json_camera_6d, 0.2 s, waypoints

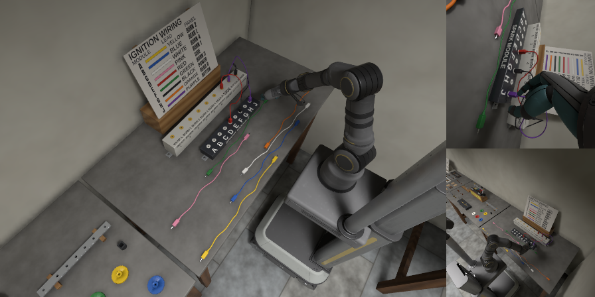R 195 -231 1214, -15 -6 99, -96 24 -13, 16, tips 12 20 104, 12 59 105, 6 37 62. Base. Camera 1873, 1 -52 -85
{"arm": {"position": [0.195, -0.231, 1.214], "rotation": [0.229, 0.969, 0.091, -0.962, 0.239, -0.132], "gripper": 0.016, "thumb": [0.012, 0.020, 0.104], "index": [0.012, 0.059, 0.105], "middle": [0.006, 0.037, 0.062]}, "base": [0.000, 0.000, 0.000]}

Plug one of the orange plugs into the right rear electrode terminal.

{"arm": {"position": [0.280, -0.282, 1.263], "rotation": [-0.008, 1.000, 0.011, -0.999, -0.008, 0.052], "gripper": 0.016, "thumb": [0.012, 0.020, 0.104], "index": [0.013, 0.059, 0.105], "middle": [0.006, 0.037, 0.062]}, "base": [0.000, -0.001, 0.000]}
